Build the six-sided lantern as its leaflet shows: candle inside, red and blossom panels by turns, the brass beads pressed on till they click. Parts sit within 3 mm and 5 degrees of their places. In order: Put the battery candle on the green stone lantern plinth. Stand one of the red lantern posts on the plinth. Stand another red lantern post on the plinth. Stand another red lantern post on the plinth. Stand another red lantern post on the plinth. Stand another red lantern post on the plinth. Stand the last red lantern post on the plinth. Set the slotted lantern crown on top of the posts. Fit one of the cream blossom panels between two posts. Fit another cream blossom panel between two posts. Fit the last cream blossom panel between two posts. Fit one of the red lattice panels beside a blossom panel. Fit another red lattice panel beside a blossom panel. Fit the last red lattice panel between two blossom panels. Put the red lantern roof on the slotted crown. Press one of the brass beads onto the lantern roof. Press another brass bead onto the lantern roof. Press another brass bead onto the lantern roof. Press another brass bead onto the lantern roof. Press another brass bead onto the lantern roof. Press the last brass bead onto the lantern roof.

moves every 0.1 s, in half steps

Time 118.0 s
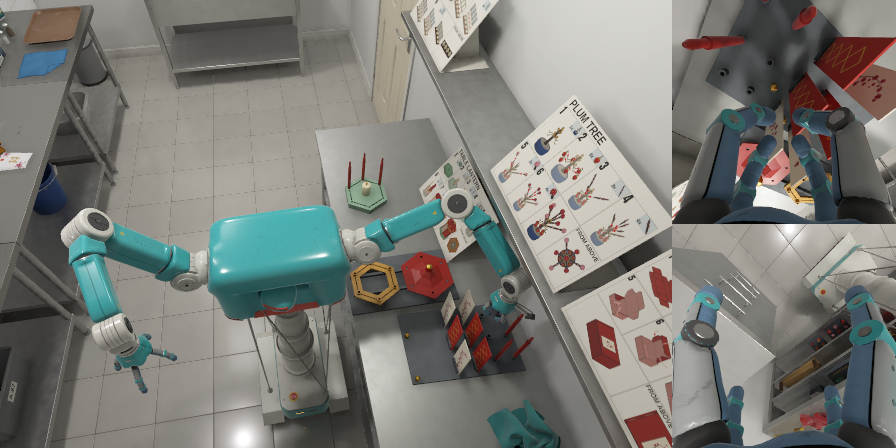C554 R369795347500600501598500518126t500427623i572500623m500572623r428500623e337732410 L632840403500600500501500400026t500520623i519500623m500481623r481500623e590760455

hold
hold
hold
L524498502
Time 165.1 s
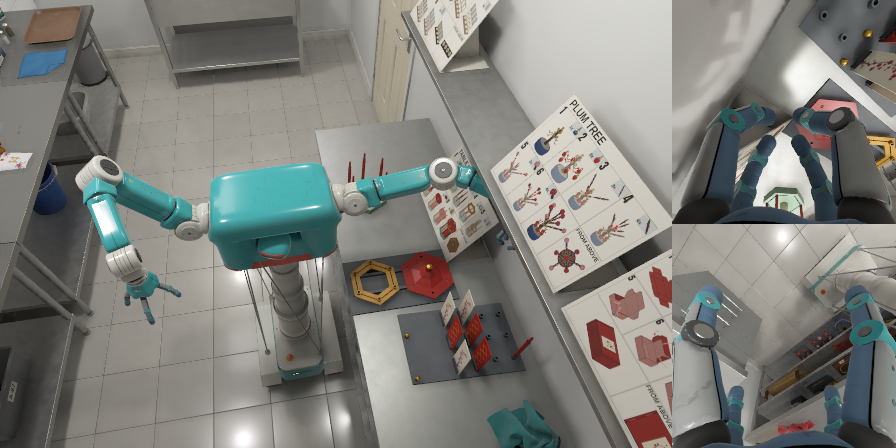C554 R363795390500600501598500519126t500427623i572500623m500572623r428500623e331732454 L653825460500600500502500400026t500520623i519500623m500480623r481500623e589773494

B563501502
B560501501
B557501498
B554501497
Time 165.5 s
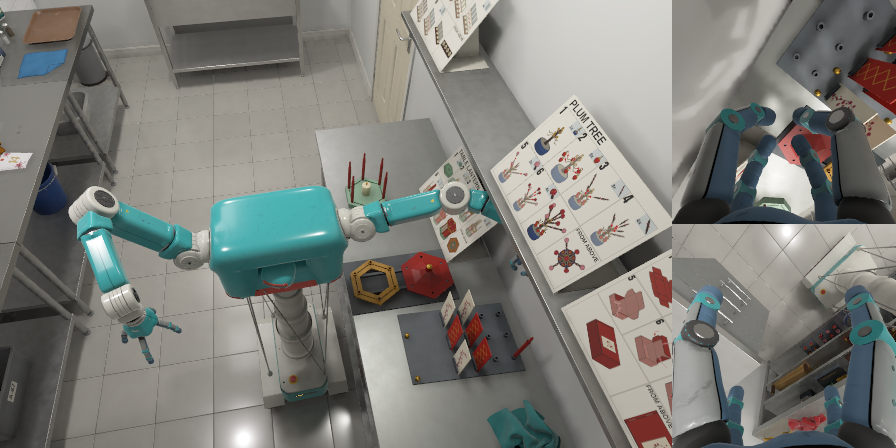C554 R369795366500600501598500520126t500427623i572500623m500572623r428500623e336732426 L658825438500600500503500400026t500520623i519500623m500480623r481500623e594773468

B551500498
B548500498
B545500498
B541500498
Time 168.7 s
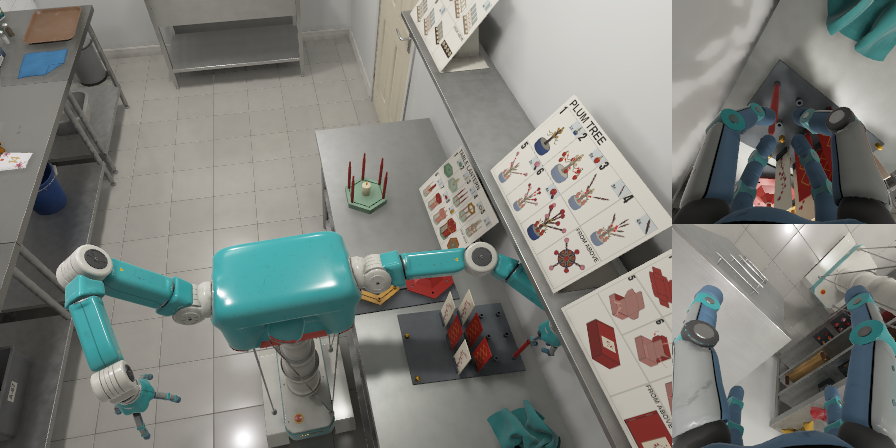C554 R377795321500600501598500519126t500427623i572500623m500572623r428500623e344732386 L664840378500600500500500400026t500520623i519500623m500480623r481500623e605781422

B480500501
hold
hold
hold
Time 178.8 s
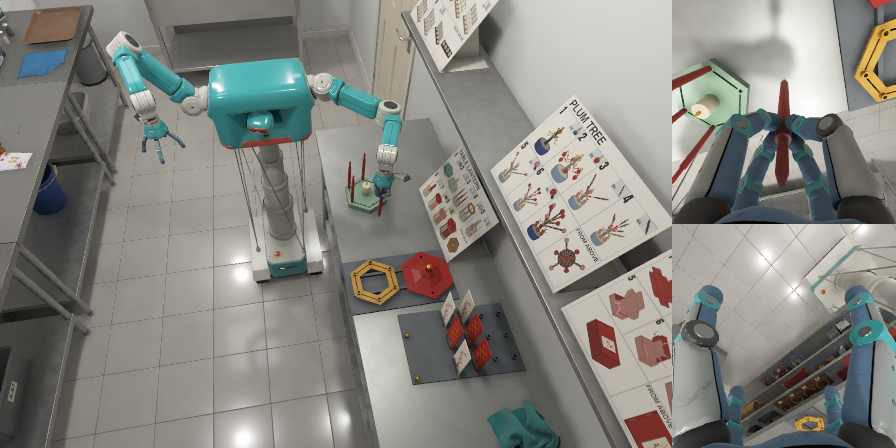C554 R333795553500600501599500517126t500427623i572500623m500572623r428500623e301732619 L545835529500600500557500418008t500511622i512500622m500490623r491500622e551795602

B459500498
B463500498
B468500498
L500498497 B472501497
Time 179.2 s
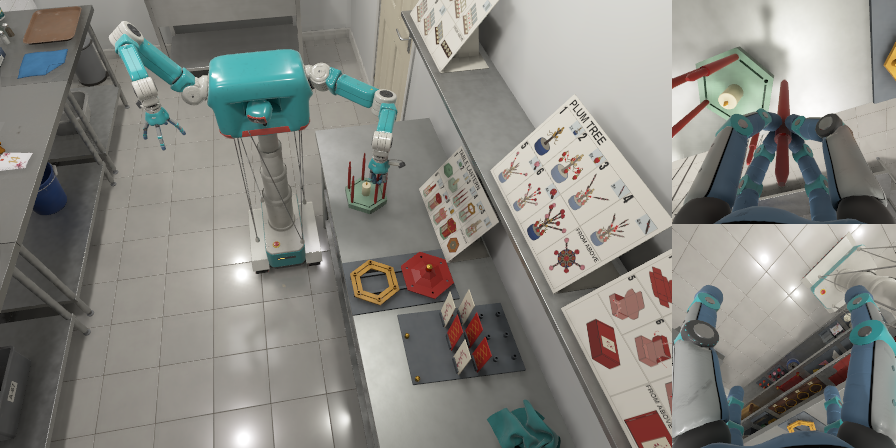C554 R330795572500600501599500517126t500427623i572500623m500572623r428500623e299732636 L541835548500600500557500418008t500511622i512500622m500490623r491500622e548795618

B476501497
B481500500
B486500501
B490500501
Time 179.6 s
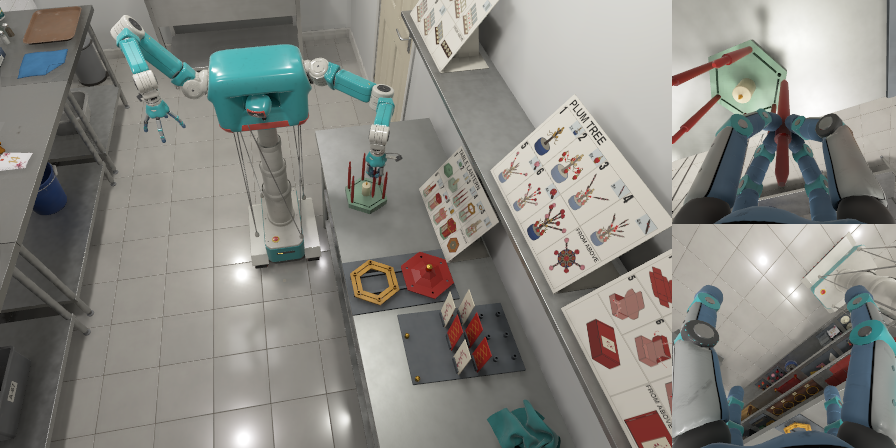C554 R328795581500600500599500516126t500427623i572500623m500572623r428500623e297732645 L539835556500600500557500418008t500511622i512500622m500490623r491500622e546795626

B494500501
hold
hold
hold
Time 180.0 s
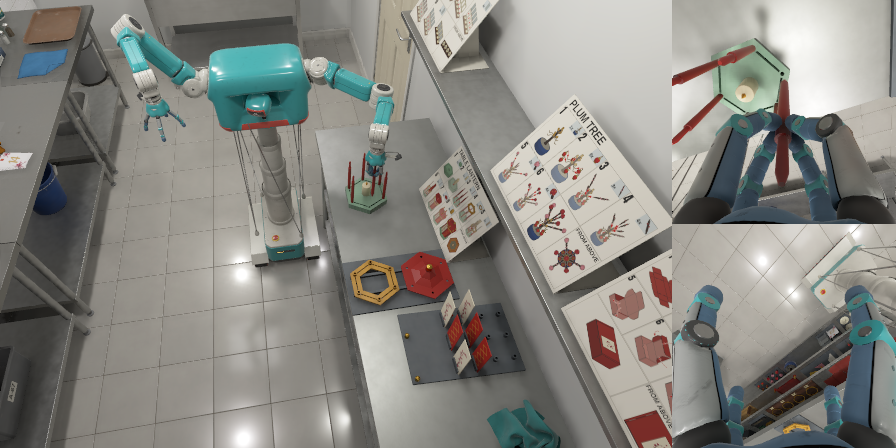C554 R328795582500600501599500516126t500427623i572500623m500572623r428500623e297732646 L539835557500600500557500418008t500511622i512500622m500490623r491500622e546795627

L497524502m501524483r520500487 B500500500
L495550504501500502500
L495566506504500502500
L496570505
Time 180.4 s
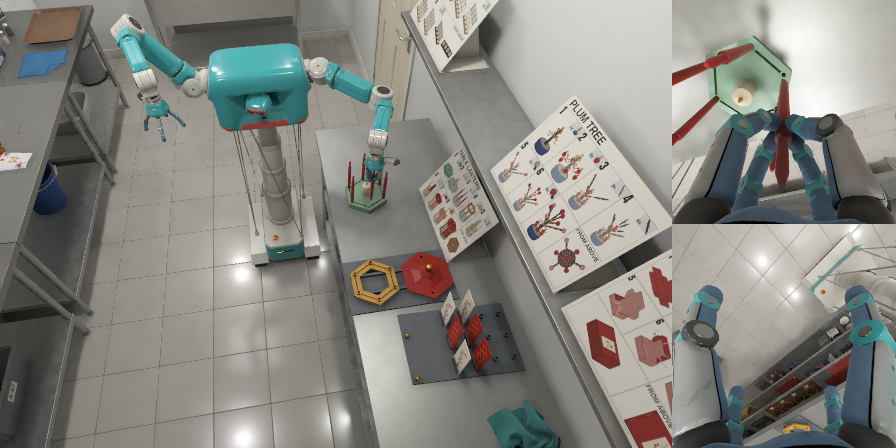C554 R328795582500600501599500516126t500427623i572500623m500572623r428500623e297732646 L538843557499600501557501418008t500511622i512500622m500490623r491500622e546799628

L497560502
L498542501
L498520501
L500506503
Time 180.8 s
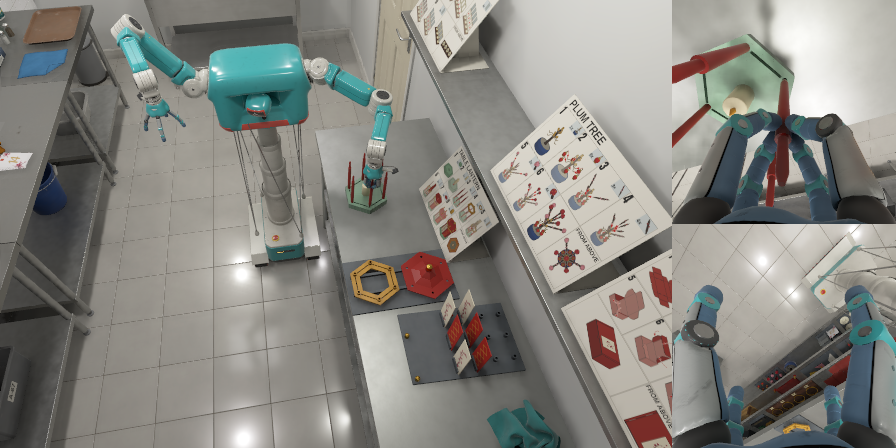C554 R328795582500600501599500516126t500427623i572500623m500572623r428500623e297732646 L538855557499600502557502418008t500511622i512500622m500490623r491500622e546803628

hold
hold
hold
hold
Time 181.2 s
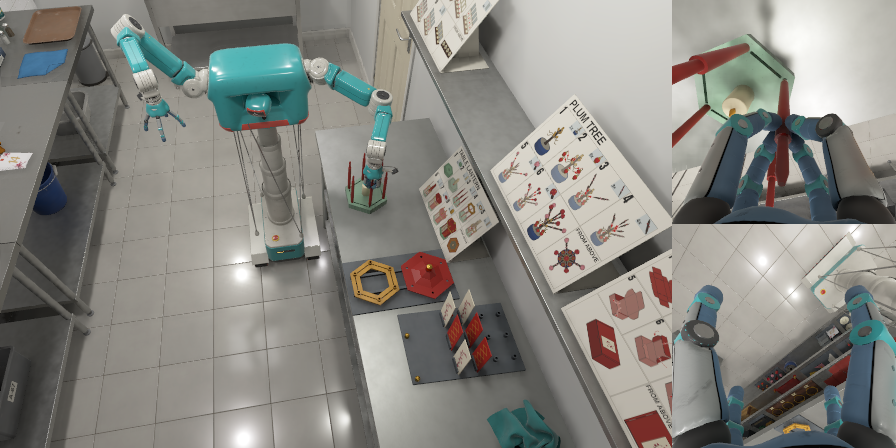C554 R328795582500600501599500516126t500427623i572500623m500572623r428500623e297732646 L538855558499600502557502418008t500511622i512500622m500490623r491500622e546803628

L500498500
L500500500
L500502500
L501506502
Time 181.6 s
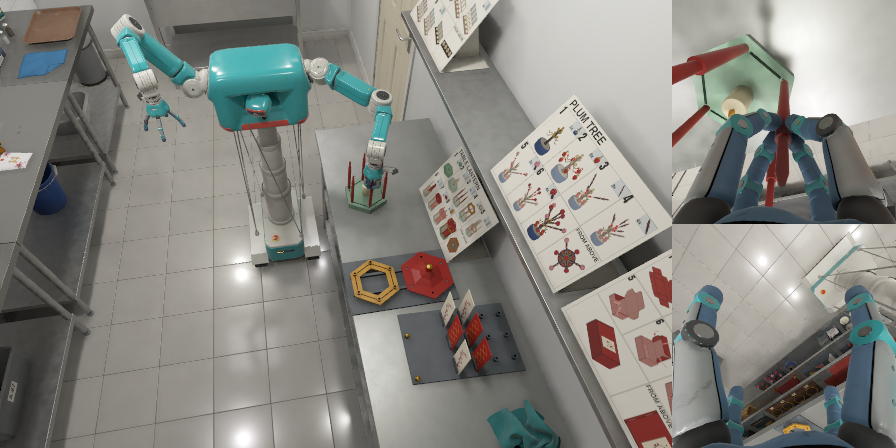C554 R328795582500600501599500516126t500427623i572500623m500572623r428500623e297732646 L538856557499600502557502418008t500511622i512500622m500490623r491500622e546804628

L500508503
L500508503
L498508501
L498508501
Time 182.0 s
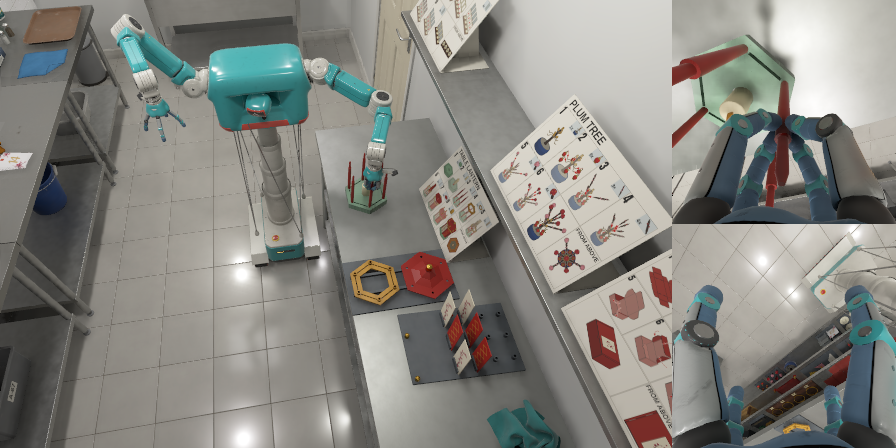C554 R328795582500600501599500516126t500427623i572500623m500572623r428500623e297732646 L538858557499600502557502418008t500511622i512500622m500490623r491500622e546805628

L500508503
L500508503
L500508503
L500504500
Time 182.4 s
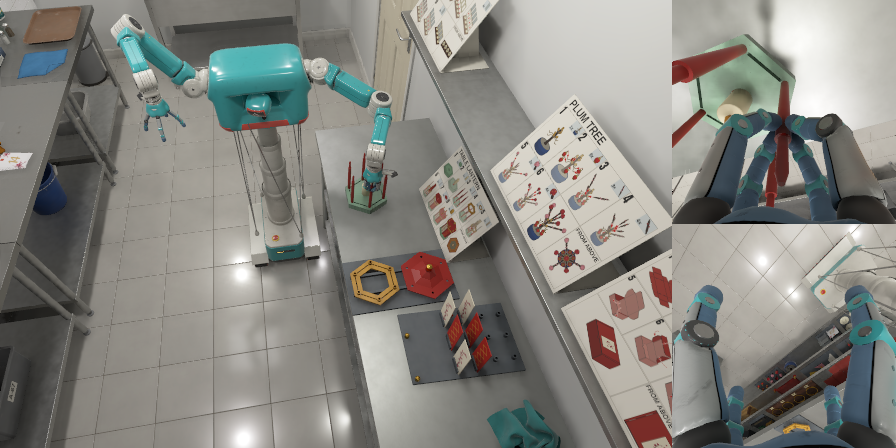C554 R328795582500600501599500516126t500427623i572500623m500572623r428500623e297732646 L538861558499600502557502418008t500511622i512500622m500490623r491500622e546806629

L500500500
hold
hold
L500500503500498500500t500492496i488500494m501513493r511500495
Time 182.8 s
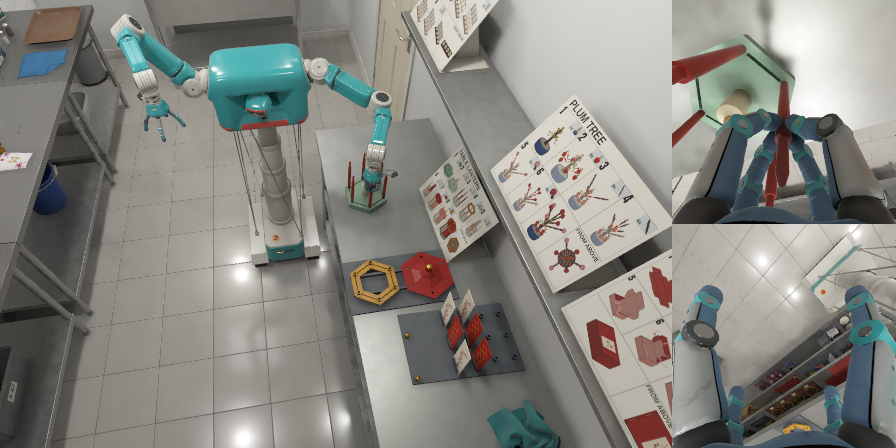C554 R328795582500600501599500516126t500427623i572500623m500572623r428500623e297732646 L538861558499600502557502418008t500511622i512500622m500490623r491500622e546806628

Lt500500501i499500500m500501500r501500500
L501498502500498500500t500502500i501500500m500499500r499500500
L501492502501496502500t500503500i502500500m500497500r497500500
L500472500501498502500t500503499i503500499m500497499r496500499
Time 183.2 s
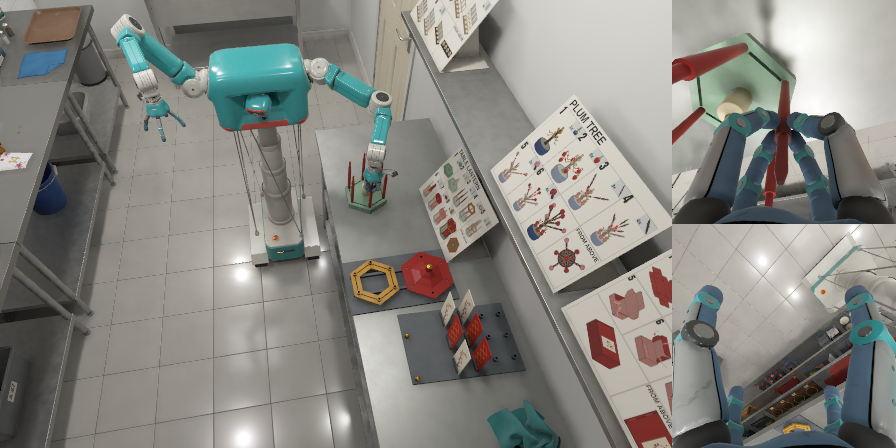C554 R328795582500600501599500516126t500427623i572500623m500572623r428500623e297732646 L538860558499600502559503419013t500514623i514500623m500487623r488500623e546806628

L498444501t500508499i508500499m500491499r490500499
L494424502499502498500t500516500i516500500m500483500r482500500
L485418497499500498500t500523501i523500501m500476501r476500501
L456444488500488500500m500480501r479500501
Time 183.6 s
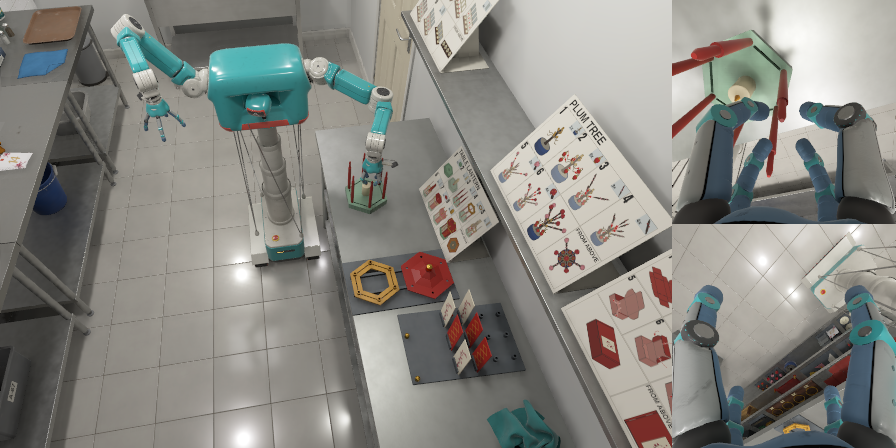C554 R328795582500600501599500516126t500427623i572500623m500572623r428500623e297732646 L535844557499600501560501420048t500532623i530500623m500471623r471500623e546799628

L425476482500476500500
L410500478500472500500
L409508477499472498500
L416514479499472498500
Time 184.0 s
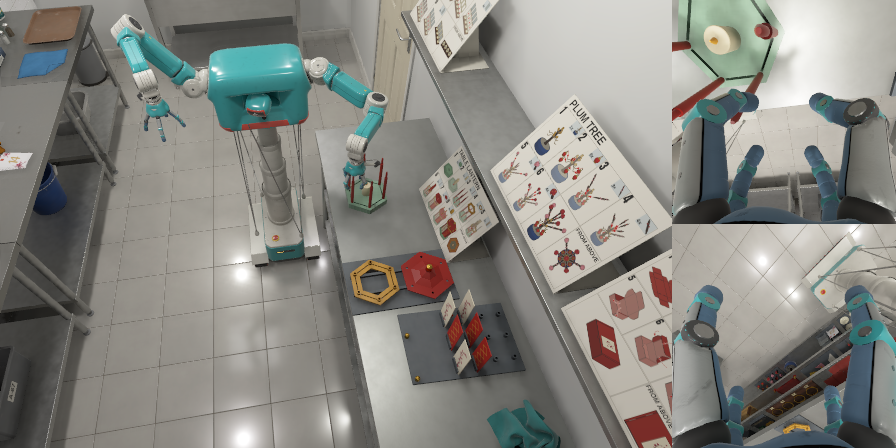C554 R328795582500600501599500516126t500427623i572500623m500572623r428500623e297732646 L516845552500600501575501434064t500539624i538500623m500462624r461500623e540800620

L425512482498474501500
L441508485498480501500
L457504490500486500500
L476502495
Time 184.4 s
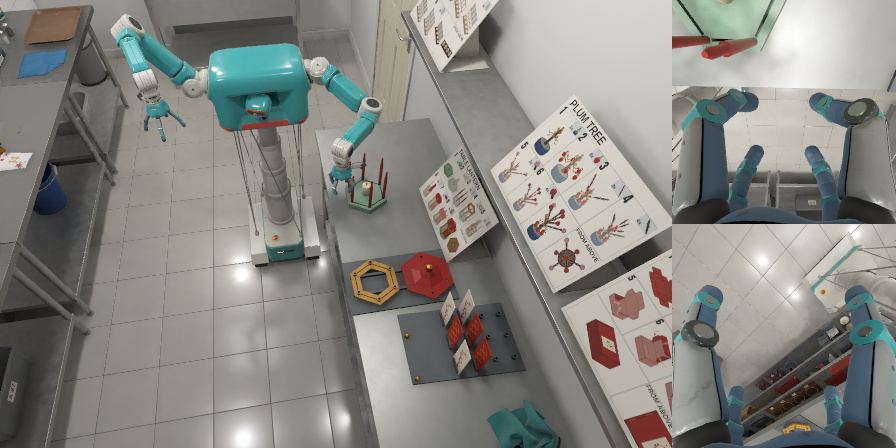C554 R328795582500600501599500516126t500427623i572500623m500572623r428500623e297732646 L504847548500600500583500445064t500539624i539500623m500461624r461500623e534803614

hold
hold
hold
hold
hold
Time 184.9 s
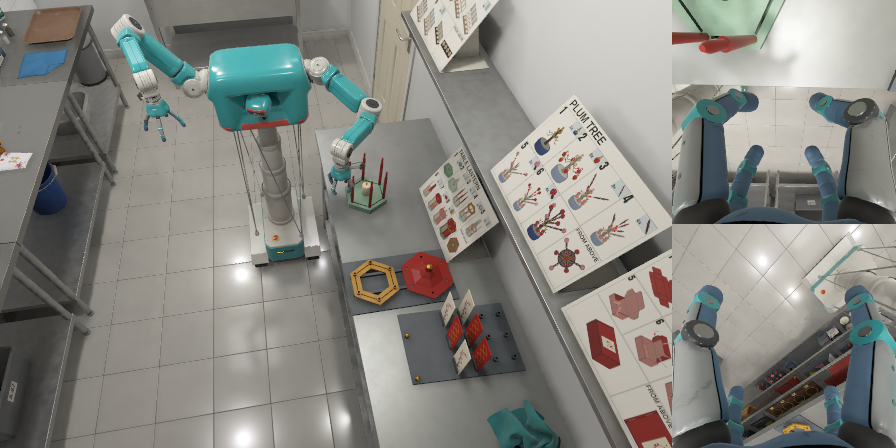C554 R328795582500600501599500516126t500427623i572500623m500572623r428500623e297732646 L504847548500600500583500445064t500539624i539500623m500461624r461500623e533803613

hold
hold
B505500500
B515500500
B525500501
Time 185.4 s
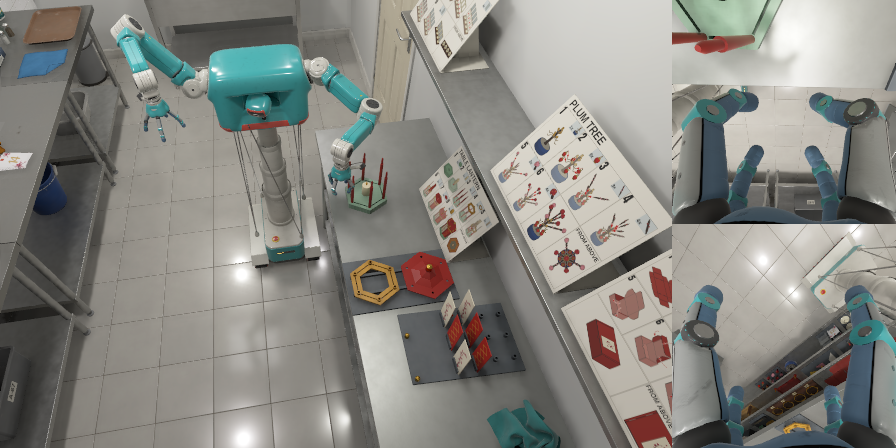C554 R328795581500600500599500516126t500427623i572500623m500572623r428500623e297732643 L504847546500600500583500444064t500539624i539500623m500461624r461500623e534803610

B534500501
B542500501
B550500502
B557500502
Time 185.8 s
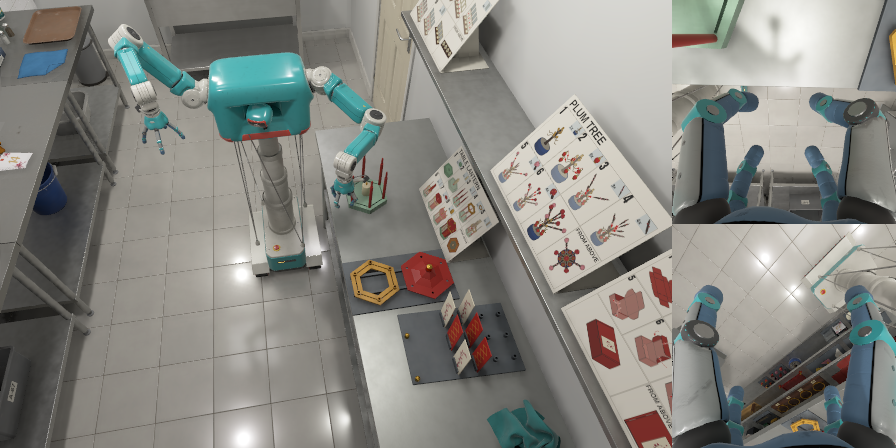C554 R331795565500600501599500516126t500427623i572500623m500572623r428500623e300732625 L507847531500600500583500444064t500539624i539500623m500461624r461500623e537803592

B562500503
B565500503
B567501503
B566501502
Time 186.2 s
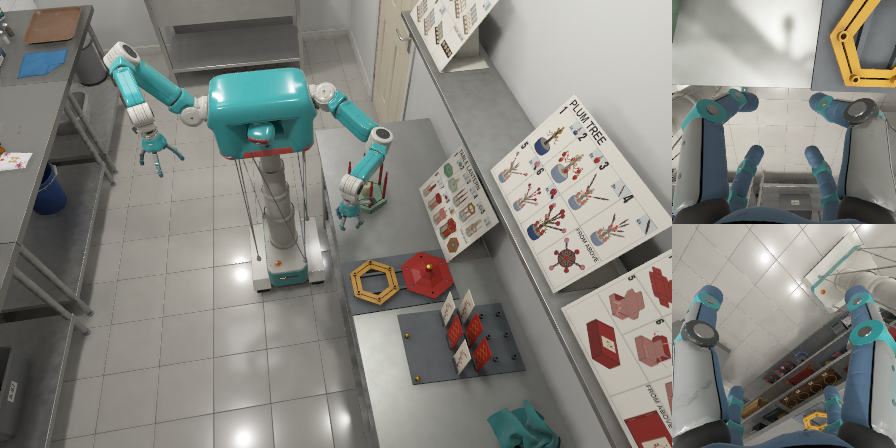C554 R336795536500600501599500517126t500427623i572500623m500572623r428500623e305732596 L512848503500600500583501445064t500539624i539500623m500461624r461500623e542803565

B564501500
B560501499
B557501499
B550501498
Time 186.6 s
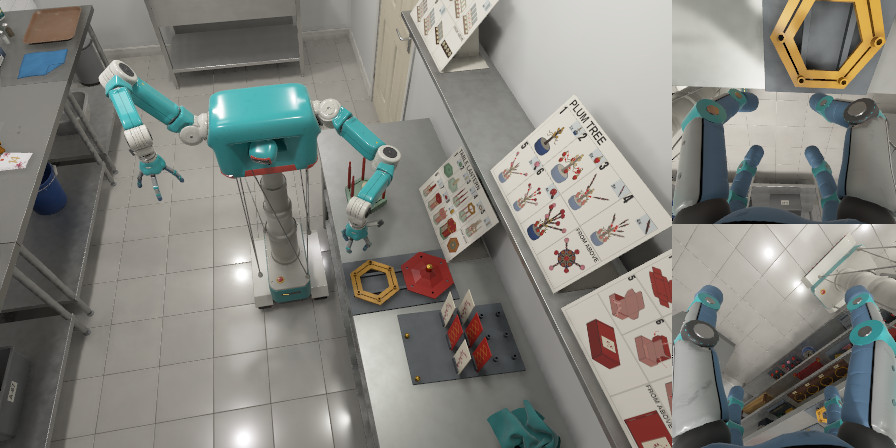C554 R341795508500600501598500518126t500427623i572500623m500572623r428500623e310732569 L518847477500600500584501446064t500539624i539500623m500461624r461500623e547803540

B543501498
B533501498
B523501498
B513501497
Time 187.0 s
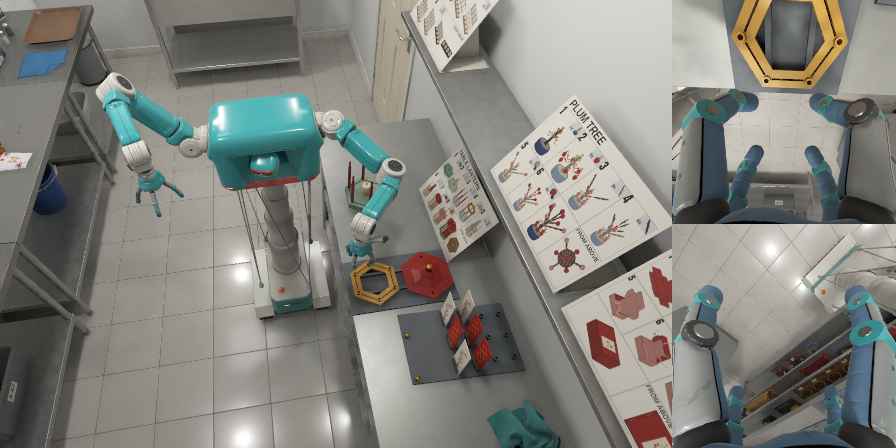C554 R345795491500600501598500518126t500427623i572500623m500572623r428500623e312732554 L521848460499600500584501446064t500539624i539500623m500461624r461500623e550803525

hold
hold
hold
hold
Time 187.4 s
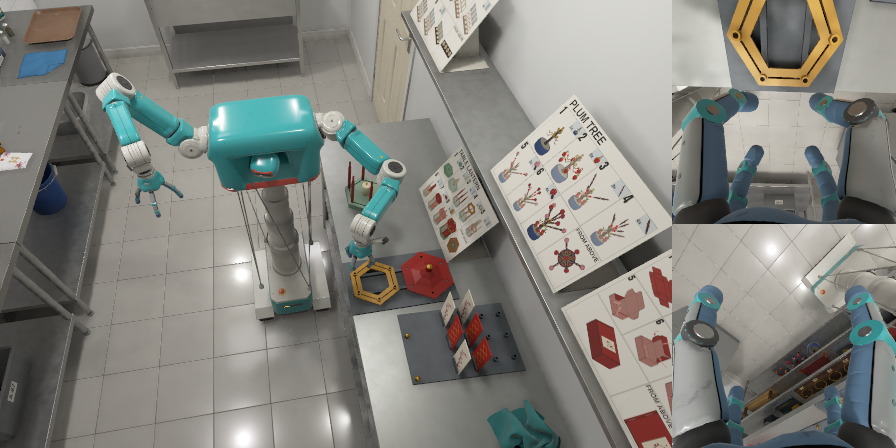C554 R344795490500600501599500517126t500427623i572500623m500572623r428500623e313732554 L521847458500600500584500445064t500539624i539500623m500461624r461500623e550803523

hold
hold
hold
hold
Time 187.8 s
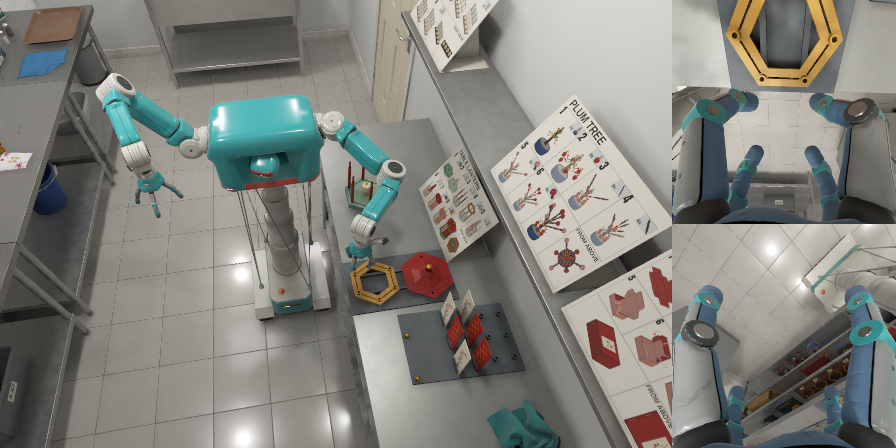C554 R344795490500600501599500517126t500427623i572500623m500572623r428500623e313732554 L521847458500600500584500445064t500539624i539500623m500461624r461500623e549803523

hold
hold
L500524500
L500552503500502500500
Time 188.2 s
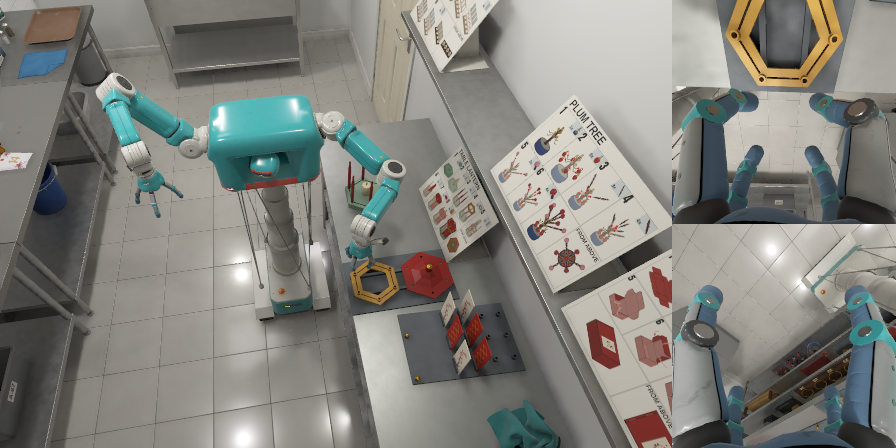C554 R344795490500600501599500517126t500427623i572500623m500572623r428500623e313732554 L521849458500600500584500445064t500539624i539500623m500461624r461500623e549804523

L500572503
L500584500500502500500
L498590501
L498590501499502498500
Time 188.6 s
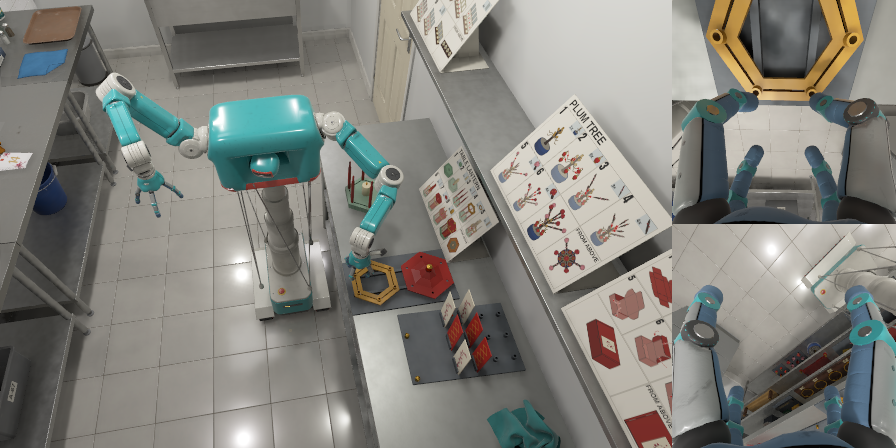C554 R344795490500600501599500517126t500427623i572500623m500572623r428500623e313732554 L521868458500600501583501444064t500539624i539500623m500461624r461500623e548812524

L498584501
L498574501
L500558503500502500500
L501542502
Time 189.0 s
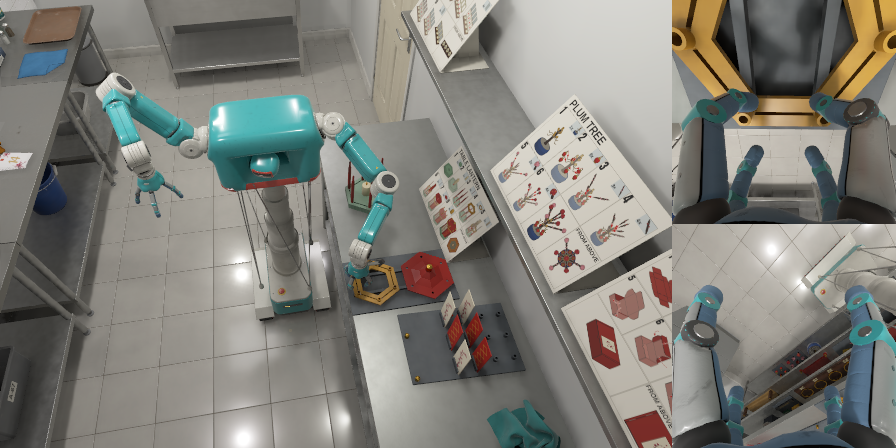C554 R344795490500600501599500517126t500427623i572500623m500572623r428500623e313732554 L521884458500600500582500443064t500539624i539500623m500461624r461500623e545820525

L498522501
hold
hold
L501496502
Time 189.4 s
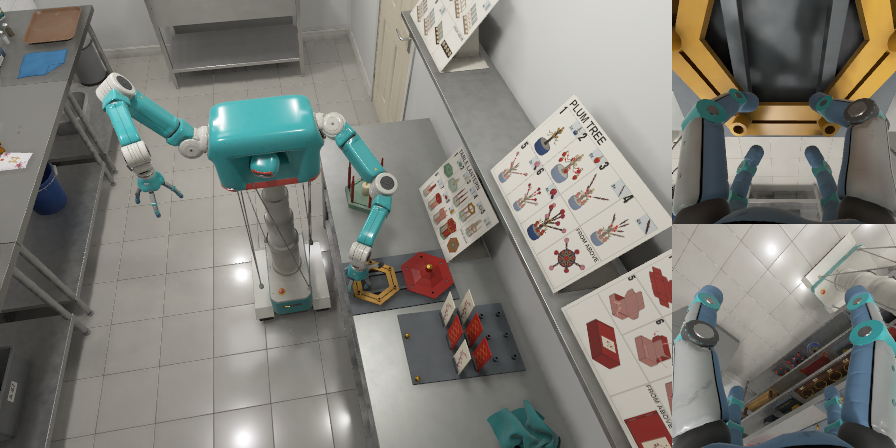C554 R344795490500600501599500517126t500427623i572500623m500572623r428500623e313732554 L520888458500600500582500443064t500539624i539500623m500461624r461500623e544821525

hold
hold
L498502501
L498508501498500501500
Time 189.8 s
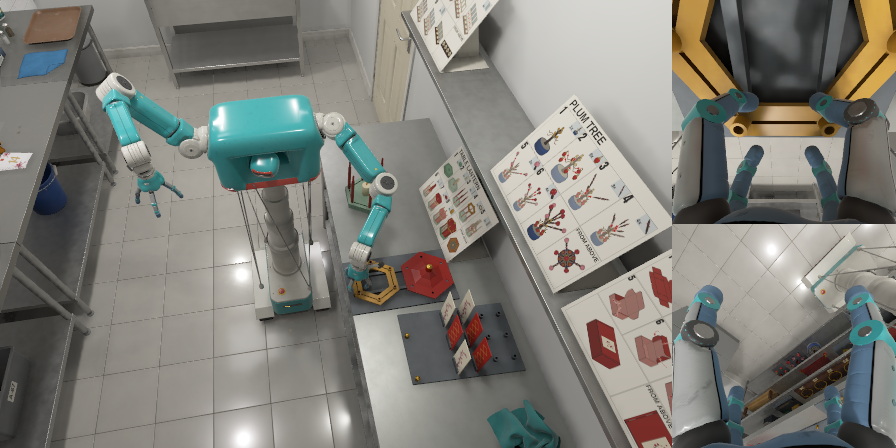C554 R344795490500600501599500517126t500427623i572500623m500572623r428500623e313732554 L520888458500600500582500443064t500539624i539500623m500461624r461500623e544822525

L498512501
L500512500
L500510500
L498508501
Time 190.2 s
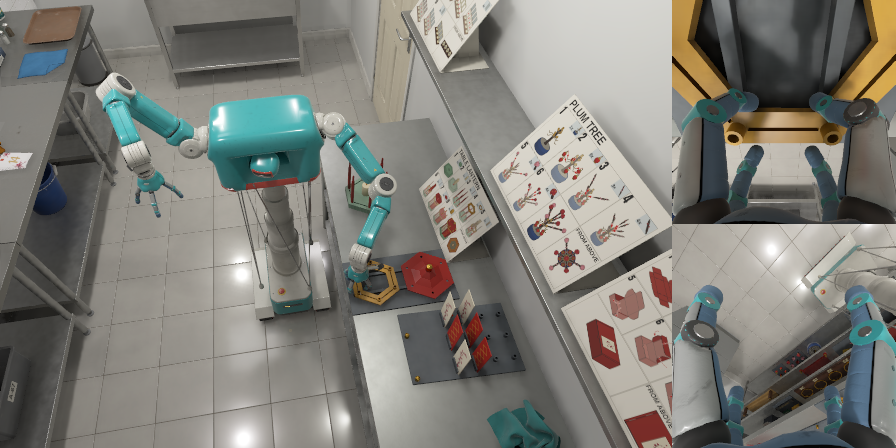C554 R344795490500600501599500517126t500427623i572500623m500572623r428500623e313732554 L520891458500600500582500442064t500539624i539500623m500461624r461500623e543823525

L500506503
L501504502
hold
hold
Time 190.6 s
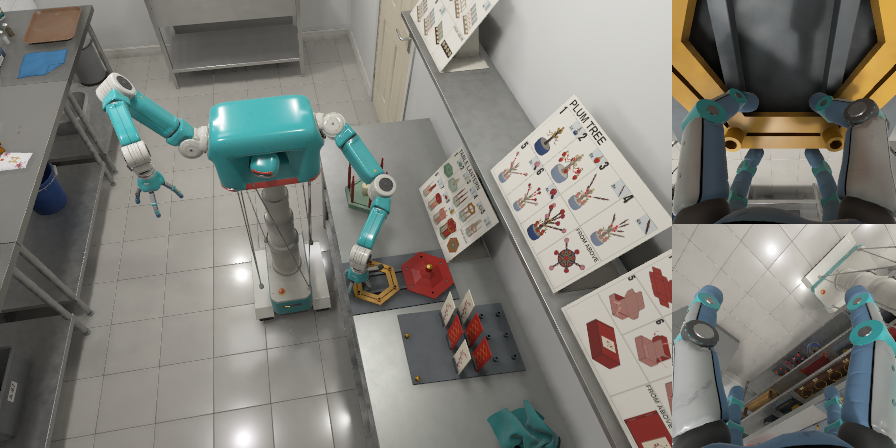C554 R344795490500600501599500517126t500427623i572500623m500572623r428500623e313732554 L521893458500600500582500443064t500539624i539500623m500461624r461500623e543824525

hold
Lt500494500i495500500m500506500r505500500
hold
Li495500500r505500500
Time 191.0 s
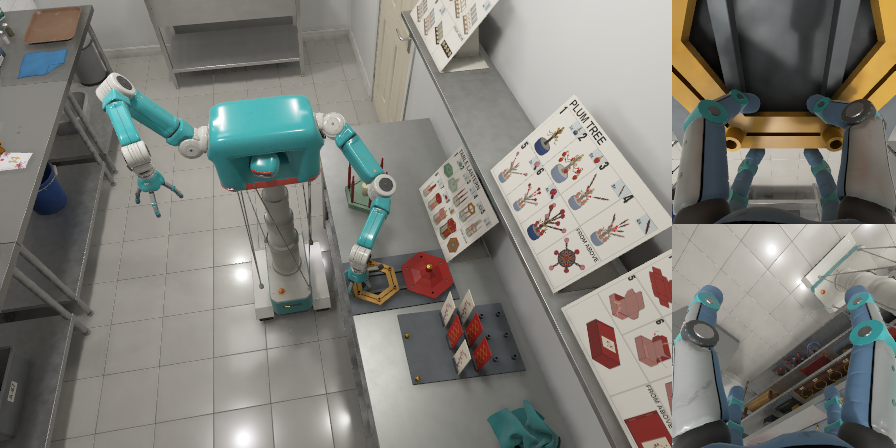C554 R344795490500600501599500517126t500427623i572500623m500572623r428500623e313732554 L520893458500600500582500443057t500535624i536500623m500465624r463500623e543824525

Lt500494500i495500500m500506500r506500500
Lt500496500i495500500m500501500r506500500
Lt500499500i495500500r501500500
Lt500493497i491500497m500511496r509500497
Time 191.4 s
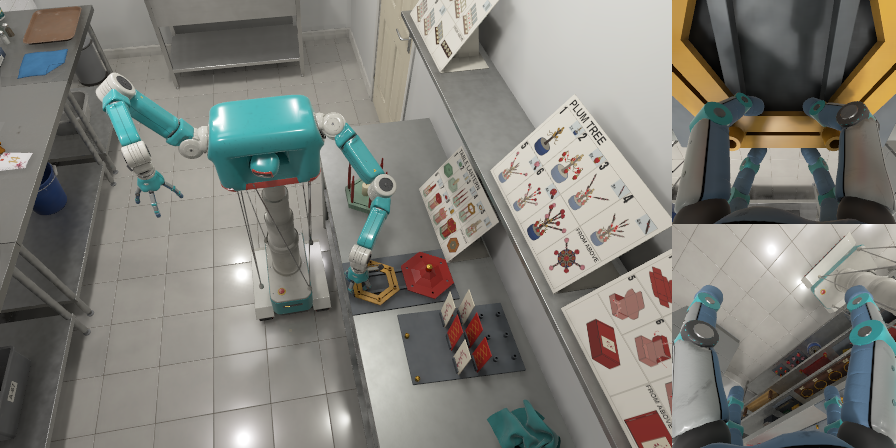C554 R344795490500600501599500517126t500427623i572500623m500572623r428500623e313732554 L521893458500600500582500443053t500532624i533500624m500466624r466500624e543824525

Lt500482492i476500490m500527489r525500490
Lt500472486i464500480m500539479r538500480
Lt500472486i463500479m500540478r539500479
L500480503
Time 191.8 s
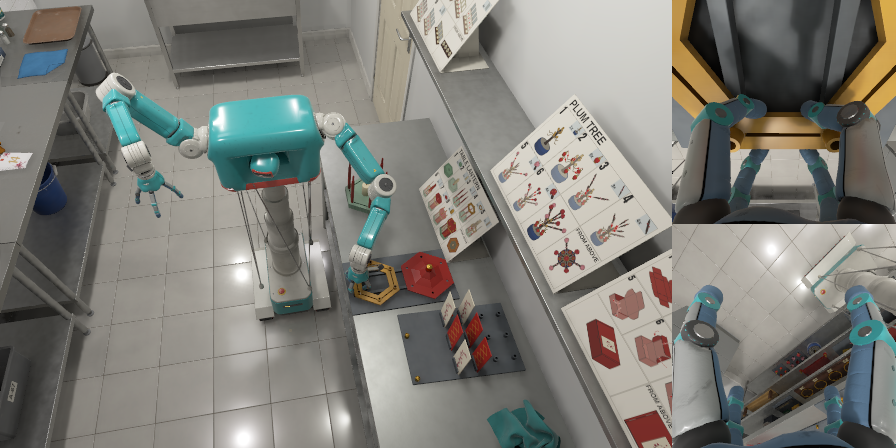C554 R344795490500600501599500517126t500427623i572500623m500572623r428500623e313732554 L521893458500600500582500443046t500529622i530500622m500470622r469500622e543824525

L501450502
L510424500m500538479
L521408501
L531398501
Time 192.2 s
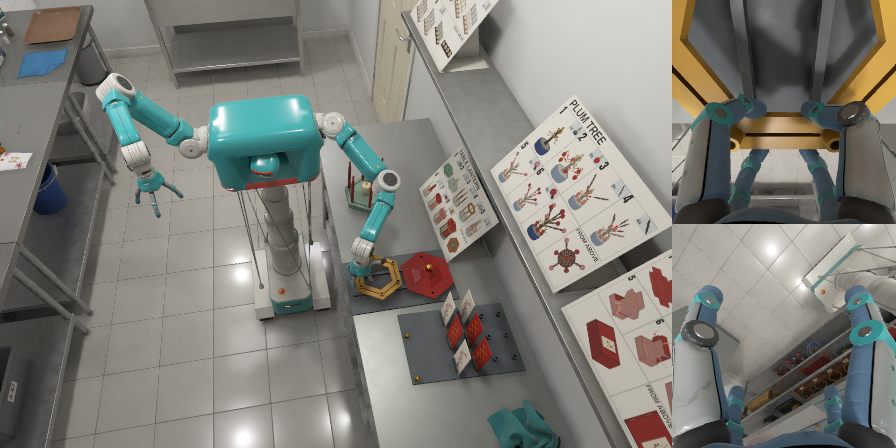C554 R344795490500600501598500517126t500427623i572500623m500572623r428500623e313732554 L523878458499600500582500443046t500529622i530500622m500470622r469500622e547817525

L536396500
L536396500500502497500
L536398500
L534400502
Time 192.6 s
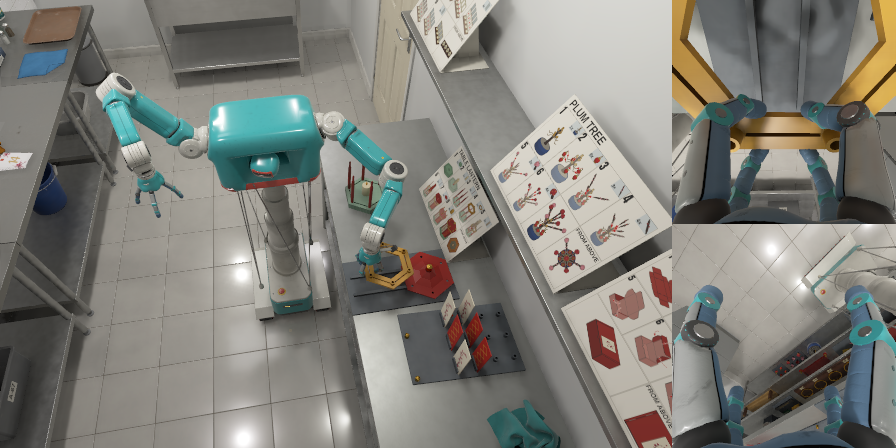C554 R344795490500600501598500517126t500427623i572500623m500572623r428500623e313732554 L531856458500600500582499442046t500529622i530500622m500470622r469500622e552805527

L533406500
L528420501500502500500
L521436501
L514458502
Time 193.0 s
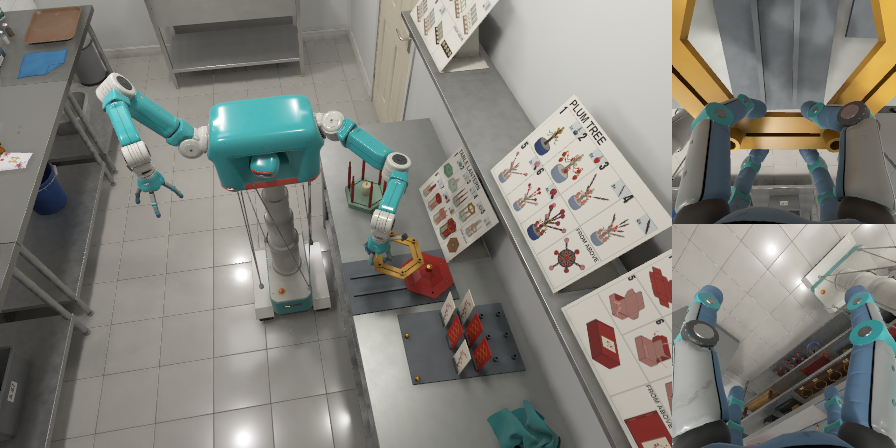C554 R344795490500600501599500517126t500427623i572500623m500572623r428500623e313732554 L537839457500600499581500441046t500529622i530500622m500470622r469500622e554797527

hold
hold
hold
hold
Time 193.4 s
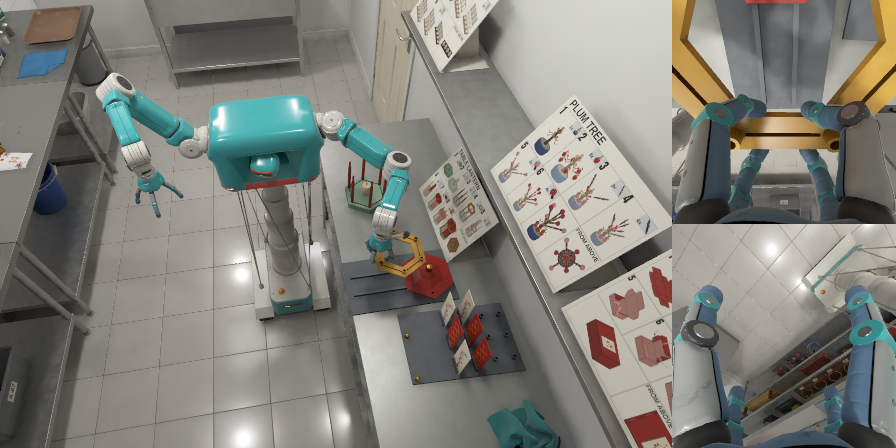C554 R344795490500600501598500517126t500427623i572500623m500572623r428500623e313732554 L538837457500600500581500441046t500529622i530500622m500470622r469500622e554796527

hold
L498498501
hold
hold
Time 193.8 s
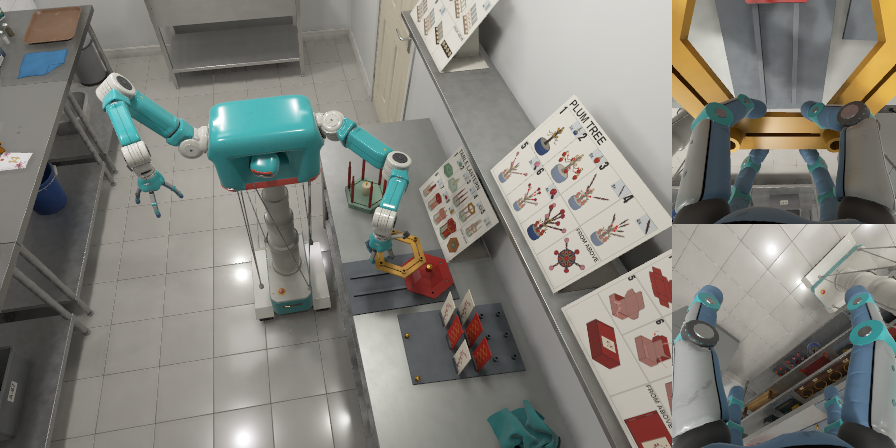C554 R344795490500600501598500517126t500427623i572500623m500572623r428500623e313732554 L538837457500600500581500441046t500529622i530500622m500470622r469500622e554796527

hold
B498500500
B492500500
B484500500
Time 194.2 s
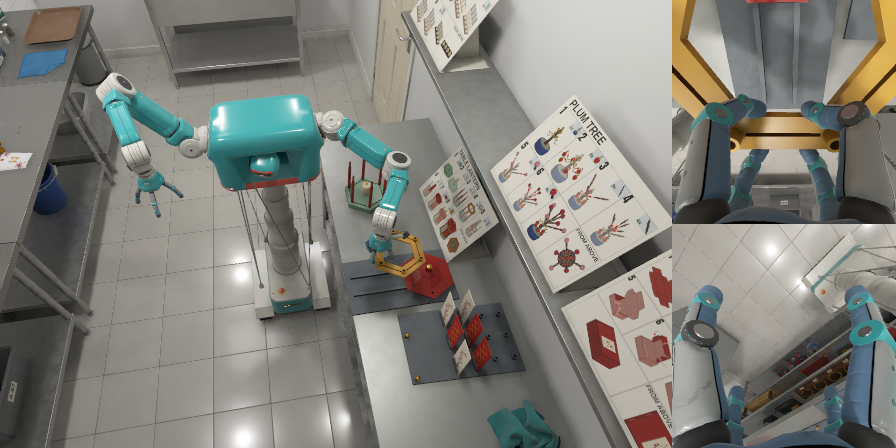C554 R344795491500600501599500517126t500427623i572500623m500572623r428500623e312732556 L537838458500600500581500441046t500529622i530500622m500470622r469500622e553796528

B476500501
B468499504
B460499506
B453499506
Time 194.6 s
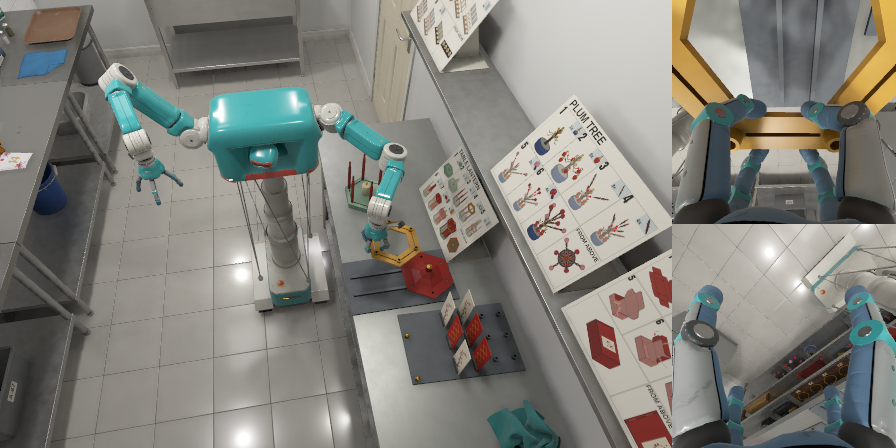C554 R341795506500600501599500516126t500427623i572500623m500572623r428500623e310732570 L534837471500600500580500441046t500529622i530500622m500470622r469500622e551796541

B447498506
B442498506
B437498504
B434498503
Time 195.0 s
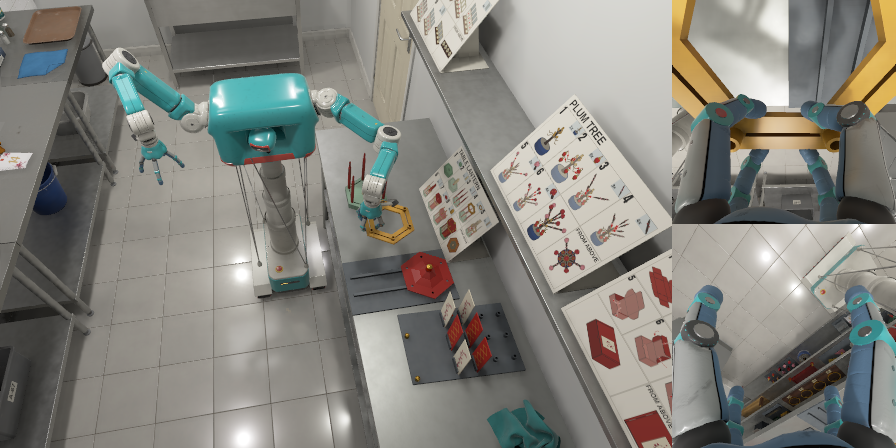C554 R338795527500600501599500517126t500427623i572500623m500572623r428500623e306732594 L531837493500600500581500441046t500529622i530500622m500470622r469500622e547796567

B431498502
B430498501
B431499500
B432499499
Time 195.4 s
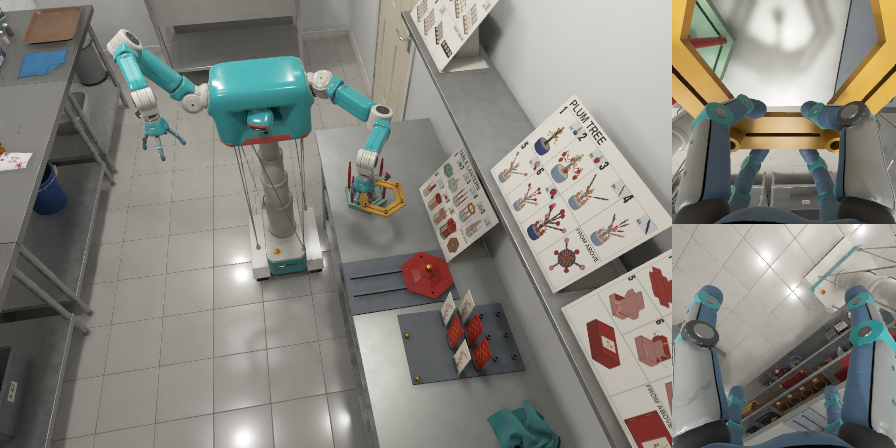C554 R332795560500600501598500517126t500427623i572500623m500572623r428500623e301732624 L526837528500600500581500442046t500529622i530500622m500470622r469500622e542796597

B434499499
B438499499
B443499499
L500498497 B447499499
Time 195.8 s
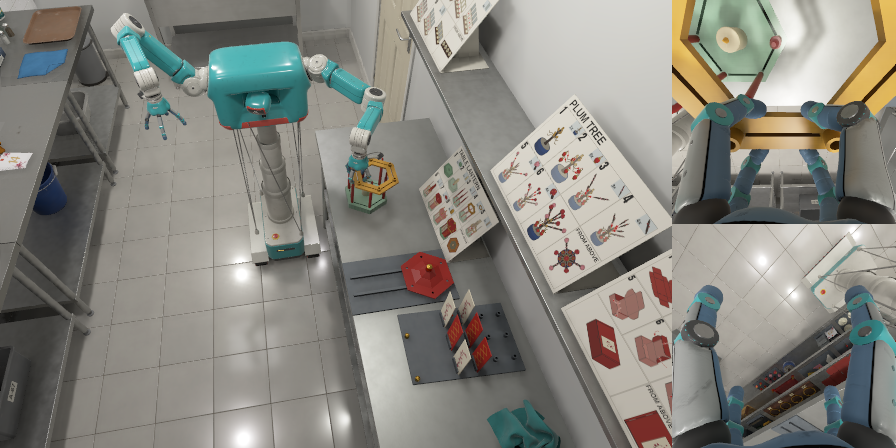C554 R328795588500600501598500517126t500427623i572500623m500572623r428500623e296732651 L521837555500600499581500442046t500529622i530500622m500470622r469500622e537796625

B454499499
B461499499
B468499499
B476499499
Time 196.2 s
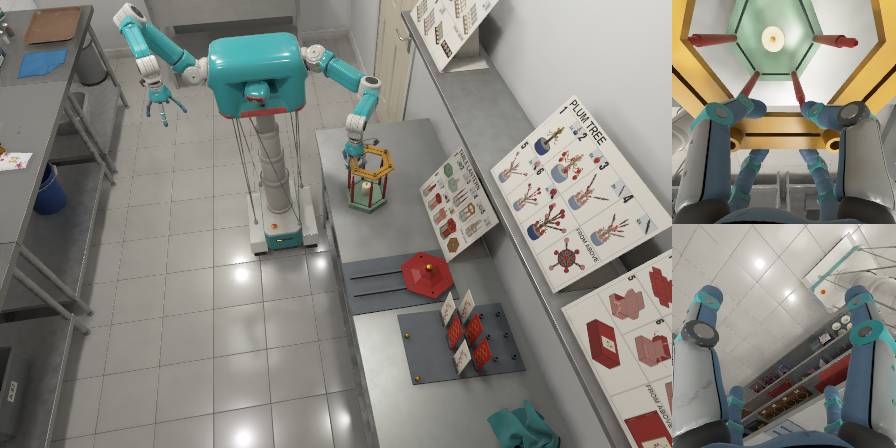C554 R325795605500600500598500518126t500427623i572500623m500572623r428500623e293732668 L518837573500600499581500442046t500529622i530500622m500470622r469500622e534796642

B485499498
hold
hold
hold
